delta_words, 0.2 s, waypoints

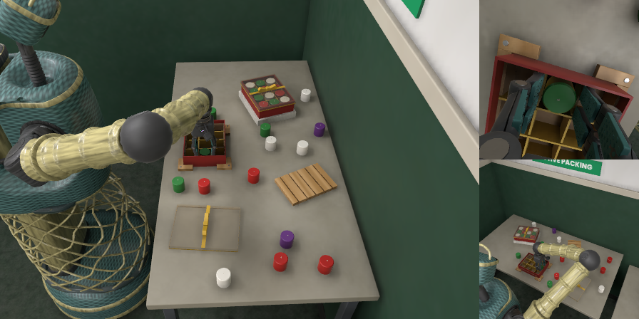R -122 1038 1089, 1 100 0, -100 1 -5, 50. Base. Camera 1098, 1 71 71, 100 -1 0

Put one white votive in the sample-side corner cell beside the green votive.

R up 23 near 2 tipaway 0 B500500500
